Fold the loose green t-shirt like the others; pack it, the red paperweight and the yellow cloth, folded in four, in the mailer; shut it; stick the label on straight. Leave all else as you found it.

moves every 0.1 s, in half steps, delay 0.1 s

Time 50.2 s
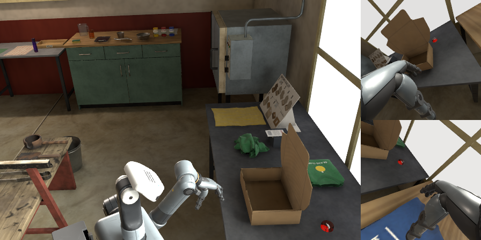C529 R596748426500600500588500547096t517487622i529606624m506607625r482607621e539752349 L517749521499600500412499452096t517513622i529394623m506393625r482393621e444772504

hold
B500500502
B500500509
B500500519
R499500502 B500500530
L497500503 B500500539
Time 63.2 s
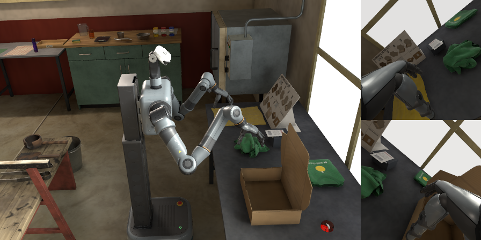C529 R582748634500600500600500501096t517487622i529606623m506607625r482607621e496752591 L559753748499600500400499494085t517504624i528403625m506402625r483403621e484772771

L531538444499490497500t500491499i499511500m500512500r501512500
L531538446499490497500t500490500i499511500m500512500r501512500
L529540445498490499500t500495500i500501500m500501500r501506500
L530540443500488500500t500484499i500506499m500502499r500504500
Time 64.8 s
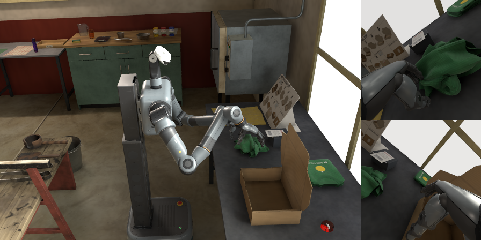C529 R582748634499600500600501501096t517487622i529606623m506607625r482607621e496752591 L578791716500600500404500474047t517485623i526422624m506422624r485421621e485775758

hold
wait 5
L496502500
L493504501e496500509
L490504502
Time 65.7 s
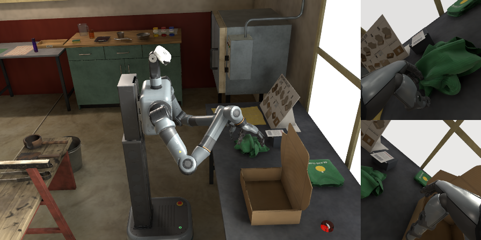C529 R582748634499600500600501501096t517487622i529606623m506607625r482607621e496752591 L577792716500600500404500474047t517485623i526422624m506422624r485421621e485775759

L490504502
L488506501
L491508500500502500500
L496510500
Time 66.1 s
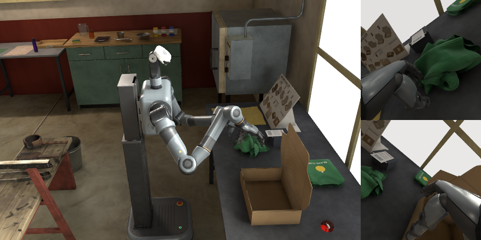C529 R582748634499600500600501501096t517487622i529606623m506607625r482607621e496752591 L575793716500600500403500474047t517485623i526421624m506422624r485421621e483775760

L498510499
L500510500
L504510500
L509508500
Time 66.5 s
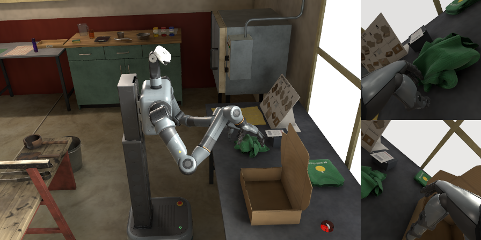C529 R582748634499600500600501501096t517487622i529606624m506607625r482607621e496752591 L575795716500600500403500474047t517485623i526421624m506422624r485421621e482776760

L509506500
L509504500
L509502500
hold
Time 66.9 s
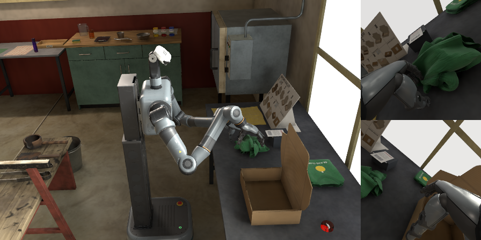C529 R582748634500600500600500501096t517487622i529606623m506607625r482607621e496752591 L577796716500600500403500474046t517485623i526422624m506422624r485421621e483775760

L503502499
hold
Li500499501
hold
L500502500
L500504500
L500506500i500498500
hold
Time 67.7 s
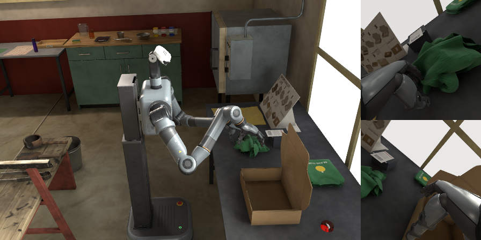C529 R582748634500600500600500501096t517487622i529606623m506607625r482607621e496752591 L577796716501600500403501474046t517485623i526423625m506422624r485421621e483775759

hold
hold
Li500497500
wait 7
Lt500496500i500504500m500504500r500505500
Lt500495500i500505500m500505500
Li500505500m500505500r500505500
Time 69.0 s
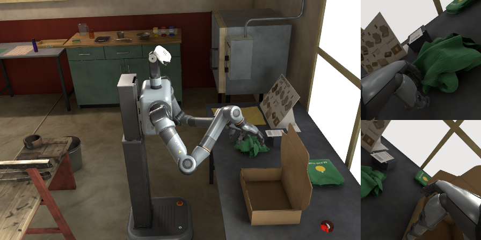C529 R582748634500600500600500501096t517487622i529606623m506607625r482607621e496752591 L577796716501600500403501474043t517483623i526423625m506424624r485424621e483775759

Lt500496500i500505500m500505500r500505500
Li500505500m500505500r500505500
Lt500497500i500505500m500505500r500505500
Lt500497500i499505500m500505500r500505500
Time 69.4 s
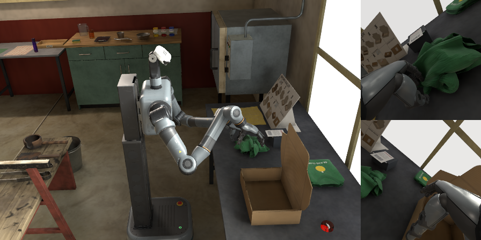C529 R582748634500600500600500501096t517487622i529606623m506607625r482607621e496752591 L578796716501600500403501474033t517479623i526427625m506430624r485430621e483775759

Lt500497500i499505500m500505500r500505500
Lt499497500i499506500m500505500r500505500
Lt499497500i499506499m500505500r500505500
Lt500496500i499506499m500505500r500505500
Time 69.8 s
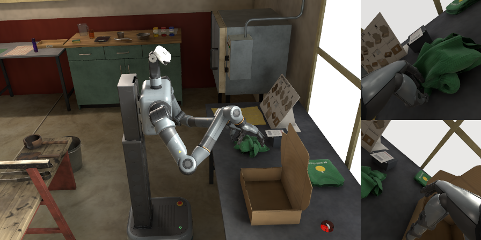C529 R582748634500600500600500501096t517487622i529606623m506607625r482607621e496752591 L578796716501600500403501474024t517475623i525432625m506437624r486436621e483775759

Lt500496500i499506500m500505500r500506500
L499506502t500496500m500505500r500506500
Lt500496500i500505500m500505500r501506500
Lt500496500i499506499m500505500r501506500
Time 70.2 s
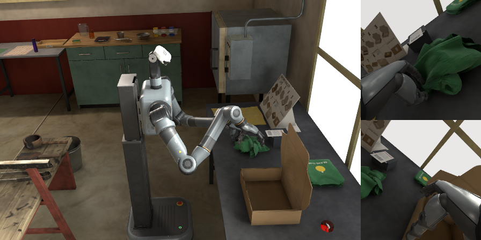C529 R582748634500600500600500501096t517487622i529606623m506607625r482607621e496752591 L578796716501600500403501474014t517471623i525437625m506443625r487443621e483775759

L498508499t500496500i499506499m500505500r501506500
Lt500496500i499505500m500505500r501506500
L497506501t500496500i500504500m500505500
L497506501t500495500i500505500m500505500
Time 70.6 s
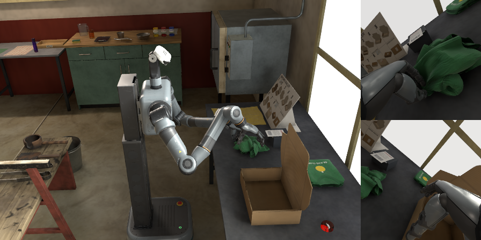C529 R582748634500600500600500501096t517487622i529606623m506607625r482607621e496752591 L578796716501600500403501474003t517466623i524443625m506450625r487451622e483775759

Lt500495500i499506500
Lt500495500i499506500
Lt500495500i499507499
Lt500494500
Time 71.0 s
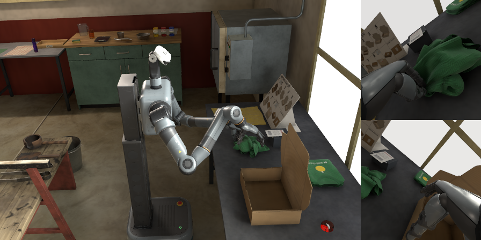C529 R582748634500600500600500501096t517487622i529606623m506607625r482607621e496752591 L578796716501600500403501474000t517461624i524448625m506452625r487452621e483775759

Lt500494500
Lt500493499i500503499
Lt501487495i499507497m500504497
Lt503475489i499515494m500508495
Lt505465481i498521489m500512493
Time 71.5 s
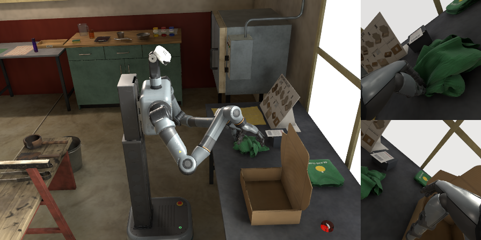C529 R582748634500600500600500501096t517487622i529606623m506607625r482607621e496752591 L578796716501600500403501474000t516458624i524450625m506451626r487452621e483775759

Li498521490
Lt506468483
hold
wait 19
L498498499
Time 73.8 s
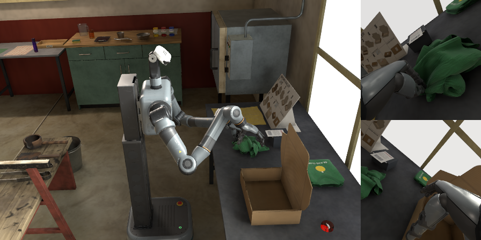C529 R582748634500600500600500501096t517487622i529606624m506607625r482607621e496752591 L578796716501600500403501474000t515456623i524451625m506451625r487452621e483775759

L498490499
L500480500
L500470500
L500464500501498503500
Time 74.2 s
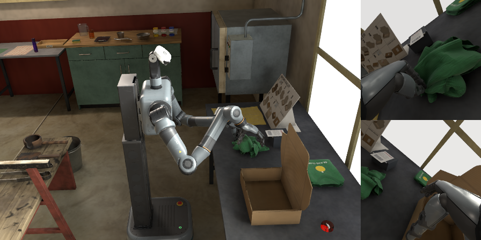C529 R582748634499600500600501501096t517487622i529606623m506607625r482607621e496752591 L577793716500600500403500475000t515456623i524451625m506451625r487452621e484775759

L499466502
L500472500e515494505
L498480499e515492511
Le509496509
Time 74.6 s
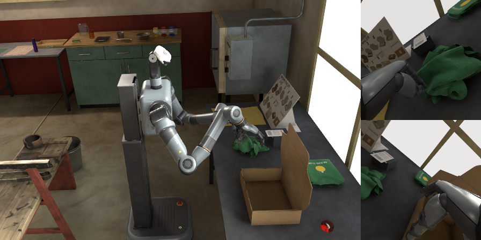C529 R582748634499600500600501501096t517487622i529606623m506607625r482607621e496752591 L577787716499600500404499474000t515456623i524451625m506451625r487452621e487774758

Lt502502500i500498500m500498499r500497500
Lt501503500i500497500m500497499
Lm500497500
Lt500498499i500501500m500499500
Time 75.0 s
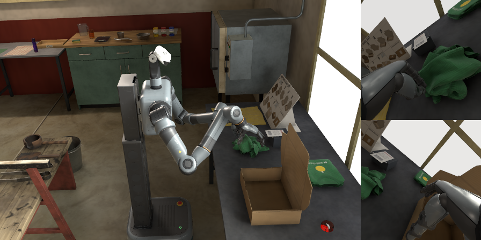C529 R582748634499600500600501501096t517487622i529606623m506607625r482607621e496752591 L577786716499600500404499474000t516458623i524448625m506449625r487450621e488774759

L500498500t501497499r500499500
L501496498500508500500t500506501i501493502m500492502r499491501
L504492495500516500500t500524502i502474503m500479502r498476502
L506488492500526500500t500534500i503465500m500470500r497467500
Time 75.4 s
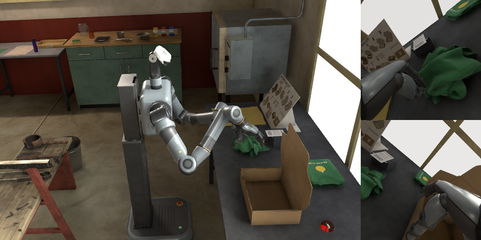C529 R582748634500600500600500501096t517487622i529606623m506607625r482607621e496752591 L577785715499600500403499478002t516461624i524444626m506443626r487444622e488774760

L508486488500532500500t501530499i502477499r498476499
L509486489501536498500i501485497m500486498
L510484487501538498500t501506500i501495498m500492499r499494499
L508484488500538500500
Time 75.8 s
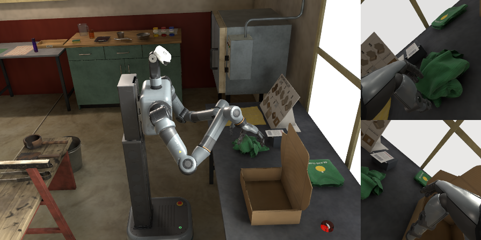C529 R582748634500600500600500501096t517487622i529606623m506607625r482607621e496752591 L579783713500600501400500502064t516494623i527413626m506416625r484415622e490772763

L508484488498536499500
L508484488498536499500
L508484486500536500500
L510486487500536500500
